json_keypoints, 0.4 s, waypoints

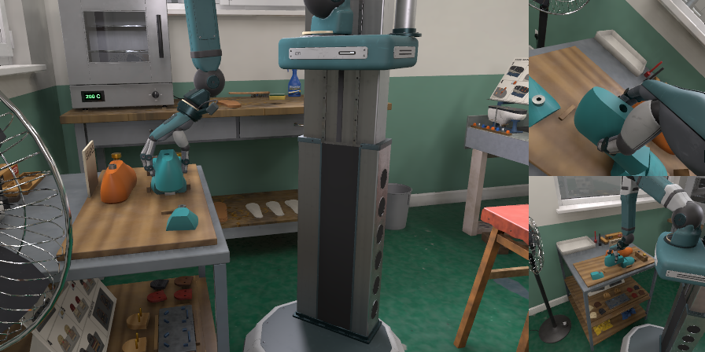R 426 -233 102, 6 6 -100, 75 -66 0, 59, tips 14 11 125, 24 84 125, 6 85 125. Base. Camera 1130 513 369, -80 -53 -28, -55 84 -1
{"arm": {"points": [418.8, -239.7, 221.4, 396.0, -206.6, 101.6, 455.2, -258.4, 101.9], "thumb": [14.2, 10.8, 124.5], "index": [23.7, 84.2, 125.5], "middle": [6.1, 84.6, 124.9]}, "base": [0.0, 0.0, 0.000]}

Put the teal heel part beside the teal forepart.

{"arm": {"points": [418.2, -240.2, 220.1, 403.5, -208.5, 101.0, 450.1, -252.3, 100.7], "thumb": [17.0, 52.5, 113.7], "index": [22.3, 63.5, 122.6], "middle": [6.0, 63.2, 119.4]}}
